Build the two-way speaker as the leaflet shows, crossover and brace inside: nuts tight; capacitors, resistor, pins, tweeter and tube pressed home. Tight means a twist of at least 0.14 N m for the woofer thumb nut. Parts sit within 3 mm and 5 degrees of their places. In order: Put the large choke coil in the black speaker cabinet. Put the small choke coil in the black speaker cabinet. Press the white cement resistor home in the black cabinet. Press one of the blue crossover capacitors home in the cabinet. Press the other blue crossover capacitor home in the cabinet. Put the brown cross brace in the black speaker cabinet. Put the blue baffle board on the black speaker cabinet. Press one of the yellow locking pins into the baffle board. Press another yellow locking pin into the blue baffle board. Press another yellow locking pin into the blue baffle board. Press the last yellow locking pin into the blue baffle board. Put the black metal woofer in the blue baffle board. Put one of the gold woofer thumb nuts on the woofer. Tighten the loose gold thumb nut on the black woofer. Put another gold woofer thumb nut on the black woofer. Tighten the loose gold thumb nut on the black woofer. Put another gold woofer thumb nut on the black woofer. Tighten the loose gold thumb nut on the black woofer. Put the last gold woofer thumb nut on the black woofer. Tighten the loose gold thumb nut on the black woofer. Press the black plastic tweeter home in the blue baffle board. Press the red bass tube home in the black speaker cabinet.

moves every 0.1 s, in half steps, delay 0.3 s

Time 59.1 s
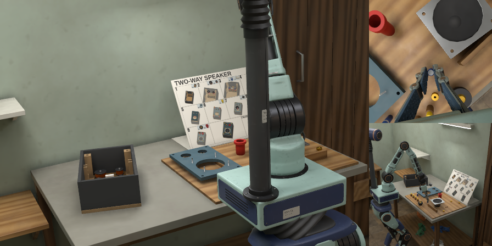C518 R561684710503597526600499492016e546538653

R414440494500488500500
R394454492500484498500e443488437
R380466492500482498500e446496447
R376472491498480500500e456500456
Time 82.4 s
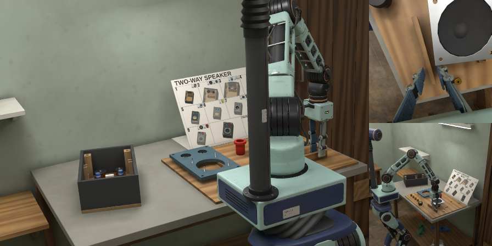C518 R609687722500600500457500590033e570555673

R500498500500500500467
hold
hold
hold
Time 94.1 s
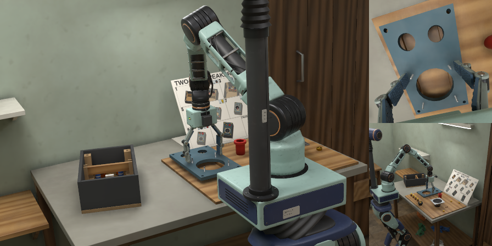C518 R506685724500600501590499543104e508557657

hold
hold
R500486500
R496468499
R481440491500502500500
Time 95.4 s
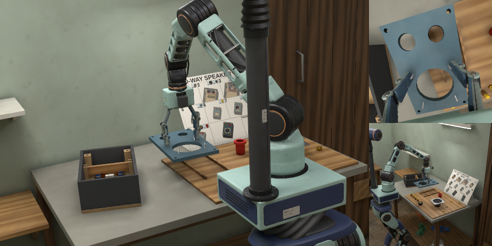C518 R484663715501600501593499536100e506548642

R390470453500510502500
R388472451500510502500
R388476451500510500500e462530473
R392484452500510502500e459536477
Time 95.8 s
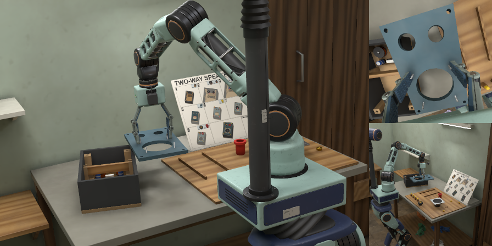C518 R460656704500600501596499527100e499550633

R392494452500512502500
R410512460500510502500
R433530471500506502500
R464534485
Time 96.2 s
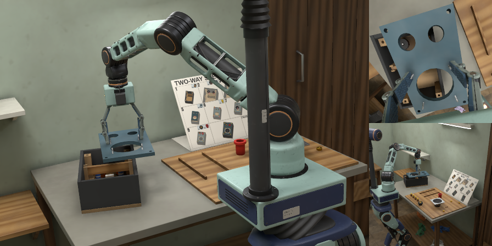C518 R436652694501600501598499519100e491557627

R485526494
R498514498
hold
hold
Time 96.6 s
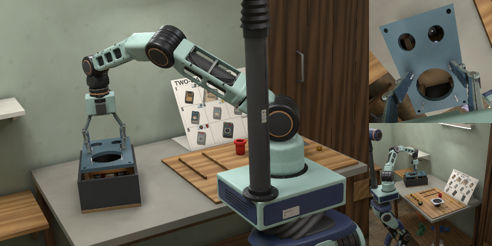C518 R424658688500600501599499514100e484565626

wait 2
R500508500
R500518500
R500524500
R500522500
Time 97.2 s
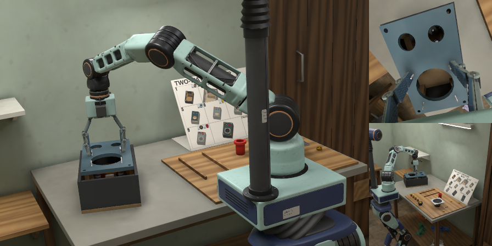C518 R424660688500600501599500515100e484565626

R502520500
R500516500
hold
hold
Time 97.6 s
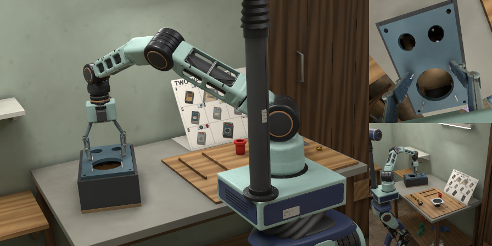C518 R424665688500600501599500515100e482567627

R500502500500500500510
R500502500500500500507
hold
hold
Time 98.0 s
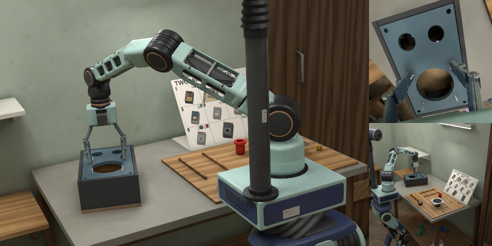C518 R424666688500600501599500515100e482568627

hold
hold
R500486500
R504472499500500500497
R524458499502496500500
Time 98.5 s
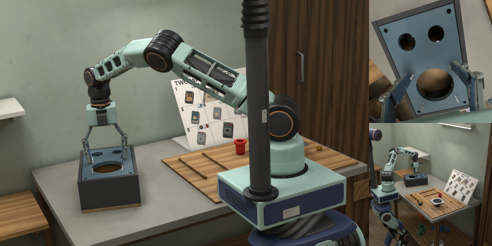C518 R424667688500600501599500515107e482568627

R548456497504492499493
R580464497506486501500e546432465
R605480498506482503492e558424464
R615498496506480503500
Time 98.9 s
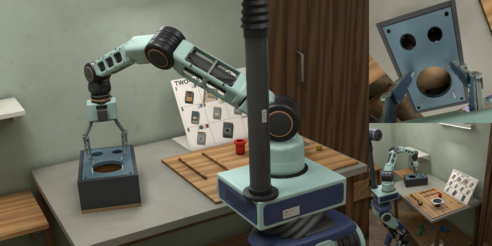C518 R425662688500600502599500516104e484565626

R619508498508478501491
R619512496508478501500
R617514496508478501491
R617514496508478501500
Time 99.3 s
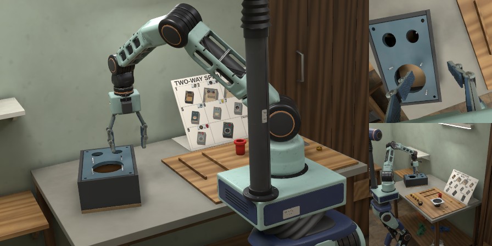C518 R449657687496600507595501530088e500545618

R619516496508478501492
R617516496506480503500
R617516496506480503492
R617514496506478503500
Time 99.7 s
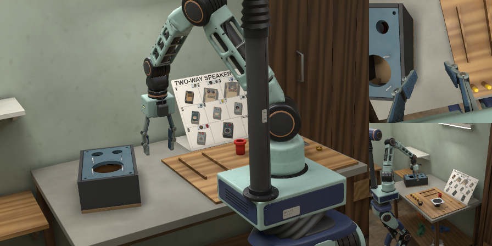C518 R472660687493599513590501544075e513536618

R615514496506478503491
R617516496506478503500
R617516498507478505491
R613514499507478505500
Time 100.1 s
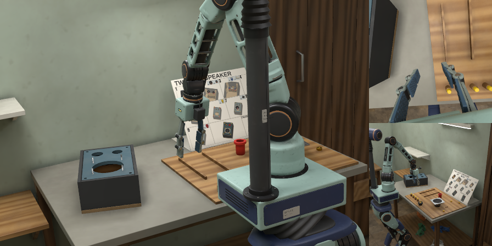C518 R497663686487598517581501558062e531529620

R607514501506480503492
R567510503502486502500
R525506503
hold
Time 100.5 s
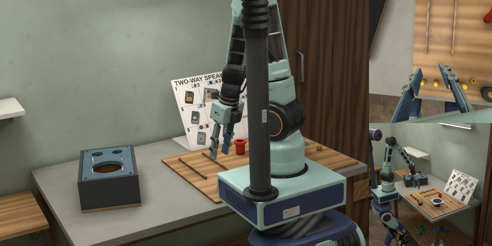C518 R525666685480596519570501572045e549526622

hold
hold
R502490500502498500495
R510482499502492500500
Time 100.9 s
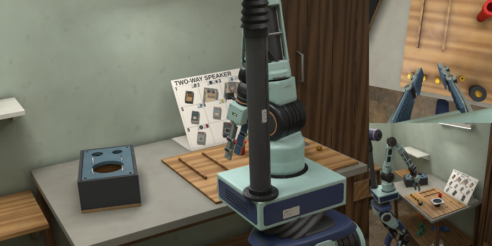C518 R531667685478596518567501575040e549526623

R528484498502478502500
R546496500503464504500
R560516498503454504500
R566532497503448504500
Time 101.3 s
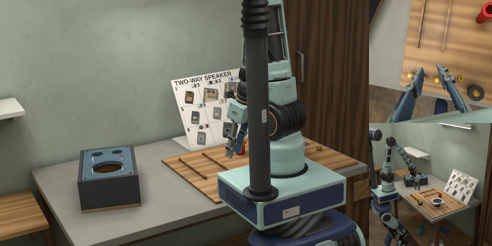C518 R532665685478596519565500576035e551526621

R561540500505450503500
R550542499504458501500
R532536498502474500500
R516526498500486500500
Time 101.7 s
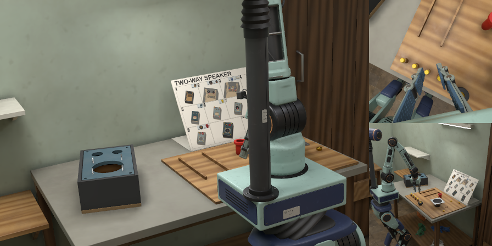C518 R544668684471595511537500593035e551527629

R506514499
R504506501
hold
R500500500
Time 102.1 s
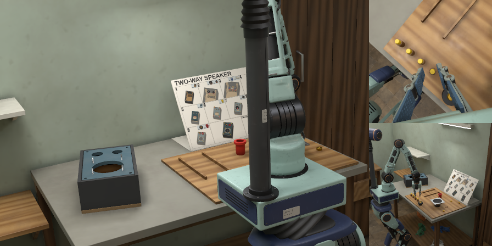C518 R551675683467594505516500599035e551532643

hold
R498510500
R500524500
R500532500
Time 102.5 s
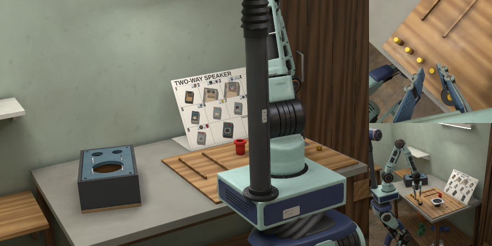C518 R552676683467594505516500599035e551533644

R500530500
R500520500
R502508500
hold
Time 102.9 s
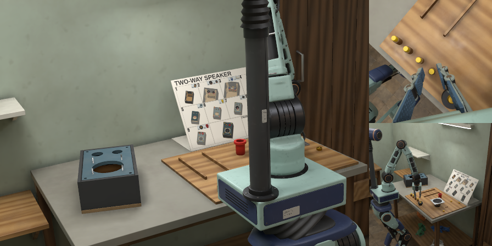C518 R552680683467594505516500599035e551535649

R500500498500500500464
hold
hold
hold
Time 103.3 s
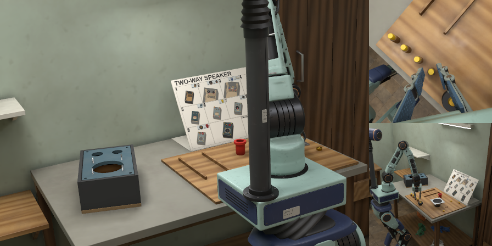C518 R552683683467594505516500599035e551536652

hold
hold
hold
hold
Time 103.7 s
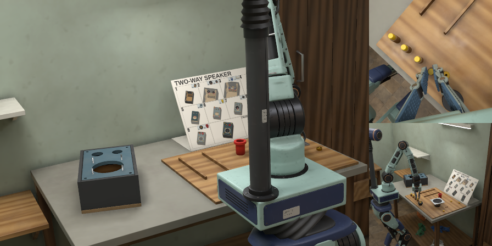C518 R552683683467594505516500599015e551536652

R500486500
R498470500
R492450501
R480436503500502500500
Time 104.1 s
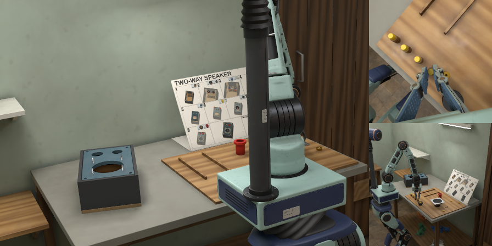C518 R552682683467594505516500599014e551536650

R449436509500504500500
R415446516498508500500
R394460521498510500500
R388472522500510502500
